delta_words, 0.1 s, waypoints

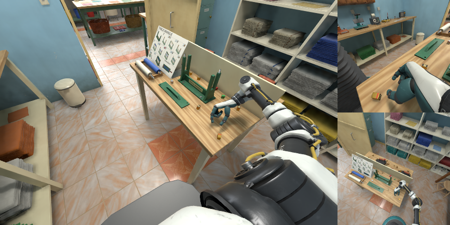R 270 555 421, -24 74 -62, -91 5 41, 17, tips 15 24 124, 15 70 126, 6 43 74, -10 40 66, -21 39 60. Base. Head -29 47. Camera 613, 1 75 66, 100 -1 0

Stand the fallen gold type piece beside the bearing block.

R right 15 down 20 near 36 ccw 7 tipleft 3 open 1t501499500i500500500m500501500r500501499l500500500 B500500500 E501500
